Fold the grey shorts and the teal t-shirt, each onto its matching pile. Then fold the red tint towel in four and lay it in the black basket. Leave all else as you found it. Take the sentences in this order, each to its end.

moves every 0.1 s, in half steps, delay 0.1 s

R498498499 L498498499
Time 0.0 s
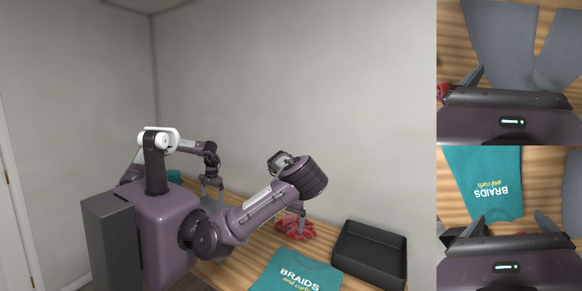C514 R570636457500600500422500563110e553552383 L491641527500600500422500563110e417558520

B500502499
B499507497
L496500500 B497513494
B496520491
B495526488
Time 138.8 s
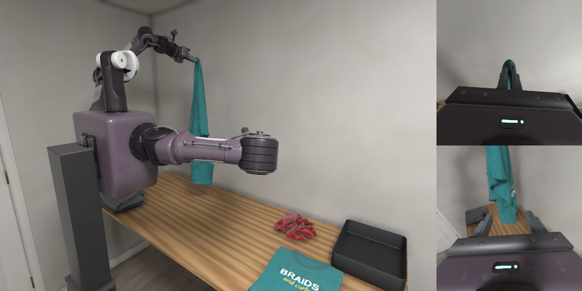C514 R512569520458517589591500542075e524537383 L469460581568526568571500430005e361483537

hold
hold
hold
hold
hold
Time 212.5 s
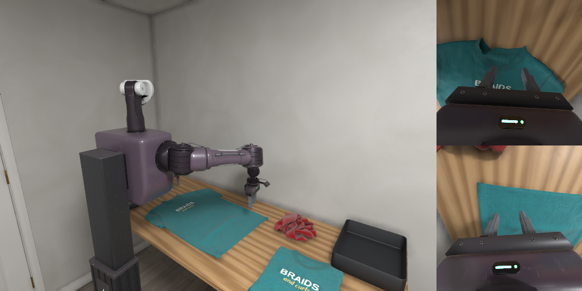C514 R549663550500600500447500415044e534568481 L423668631500600500553500585055e370565589

B520531466
B515524473
B511517481
B506510490
hold
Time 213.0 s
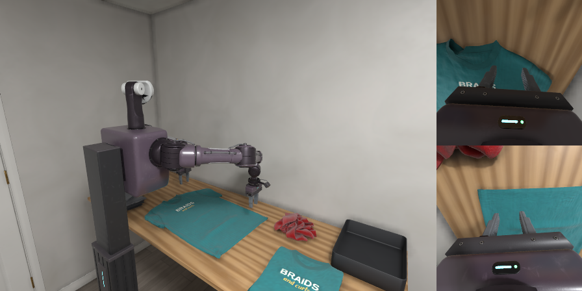C514 R550663550500600500437500422044e528568482 L435668645500600500563500578055e378565610

hold
R503512495500500500503 L503506495
R507530495500500500506 L508520497
R510548494500502500500 L514536503500502500500
R513560491500502500510 L518544504
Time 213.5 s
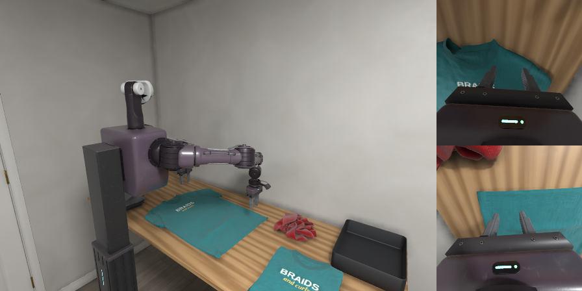C514 R551666548500600500436500423044e527570484 L437670645500600500564500577055e380566610

R514564489 L517546502500502500500
R512558490501502498504 L513544500
R505550494 L508540497
R501542494 L502536496
R497536496 L498534499
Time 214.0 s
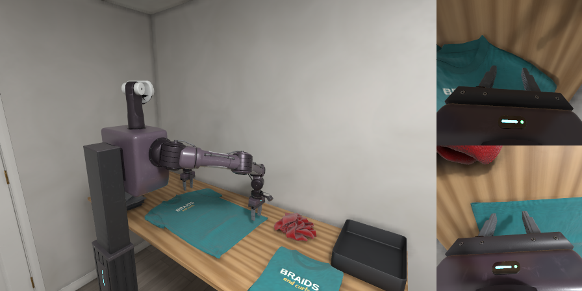C514 R555682547500600500435500424056e524578488 L441682647500600500565500576055e389575607

R496532498 L496532498500502500500
R497522501 L497524496
R497514496 L496514498
R499506497 L497506496
L497500496
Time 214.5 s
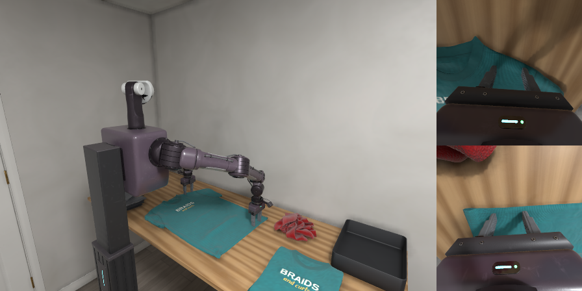C514 R555691547500600500435500424056e522583491 L441691647500600500565500576055e393580605

hold
hold
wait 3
L496496498
hold
hold
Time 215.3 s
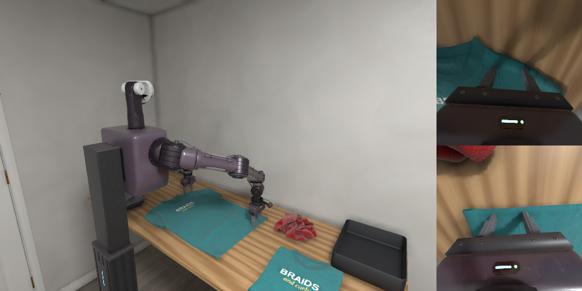C514 R555691547500600500435500424056e522583491 L442691647500600500565500576055e393581605

hold
R496500498 L496500496
L496502496
R496502496
R497502496 L497500496
L497502496
hold
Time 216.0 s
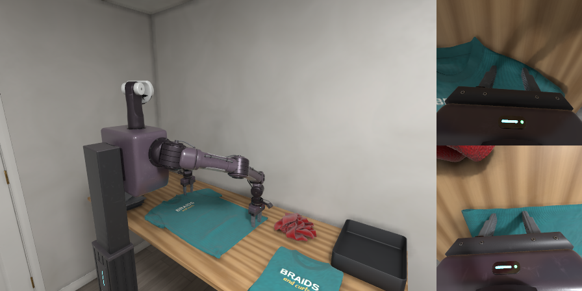C514 R555692547500600500435500424056e522584492 L441692647500600500565500576055e393581605

R497502496 L496500498
L496502498
L497502496
R496502498 L497502496
R496502498500500500490 L497502496502500501490
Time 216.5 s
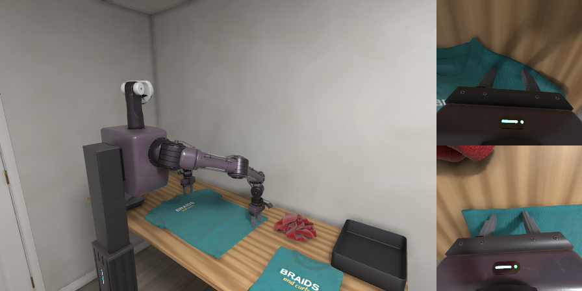C514 R555692547500600500435500424056e521584492 L441692647500600500565500576055e394582604

R497504496500500500490 L497502496500500500490
R497504496500500500490 L497504496500500500490
R496502498
L497504496500500500490
R496504498500500500496
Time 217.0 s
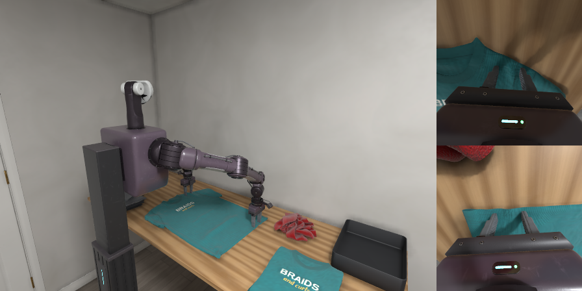C514 R555692547500600500435500424046e521584492 L441693647500600500565500576046e394582604

hold
L497506496
hold
hold
L497504496
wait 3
R497502496
L497506496
